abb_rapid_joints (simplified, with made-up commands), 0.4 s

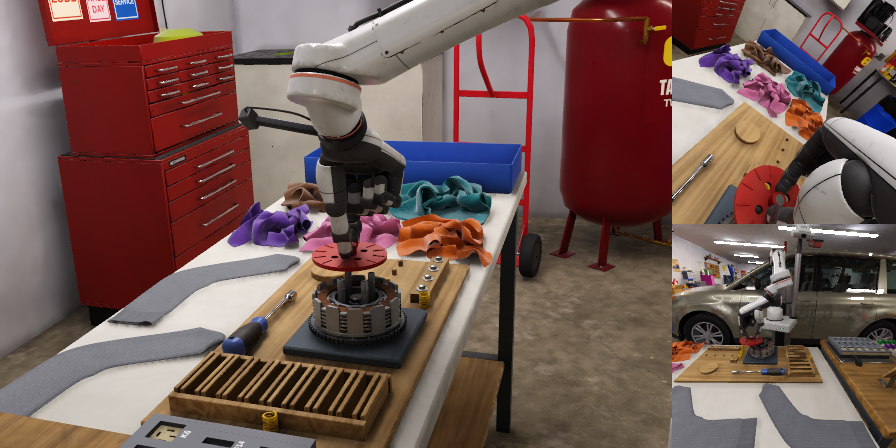R joints -23 26 89 -65 85 84, 666 109 144, 2 -1 -100, 35 -94 2, 4, tips 21 49 176, 23 85 178, 9 64 89, -14 60 80, -31 59 73. Torso joints 453. Base. Camera 11 933 506, 61 -74 -30, -78 -63 -4
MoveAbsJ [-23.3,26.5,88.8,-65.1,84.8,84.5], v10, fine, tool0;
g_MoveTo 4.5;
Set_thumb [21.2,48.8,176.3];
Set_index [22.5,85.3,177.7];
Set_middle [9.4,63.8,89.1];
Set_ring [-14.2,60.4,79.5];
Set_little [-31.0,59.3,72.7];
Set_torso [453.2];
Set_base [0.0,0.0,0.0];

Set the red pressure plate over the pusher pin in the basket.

MoveAbsJ [-27.9,23.8,92.5,-64.6,87.6,86.6], v150, fine, tool0;
g_MoveTo 0.0;
Set_thumb [23.9,72.9,168.0];
Set_index [26.2,63.1,169.2];
Set_middle [9.3,63.4,89.3];
Set_ring [-14.4,60.8,79.0];
Set_little [-30.3,58.8,73.4];
Set_base [0.0,-0.1,0.0];
